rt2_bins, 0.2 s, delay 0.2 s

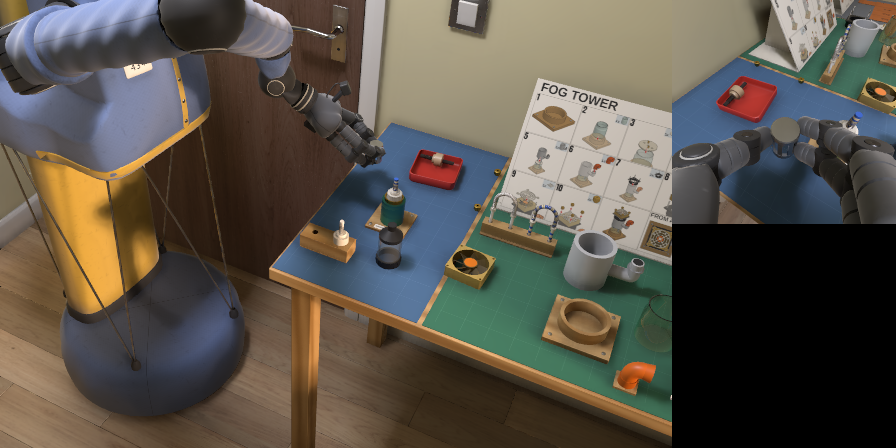R 624 156 132, 66 42 -62, 53 -85 -1, 23, tips 0 -23 176, 15 23 178, -15 22 178. Base. Camera 1231 -1043 1059, -38 66 -65, 85 53 4

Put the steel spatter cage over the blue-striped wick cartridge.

0 156 108 132 127 130 124 242 128 128 128 128 128 128 128 128 128 128 128 128
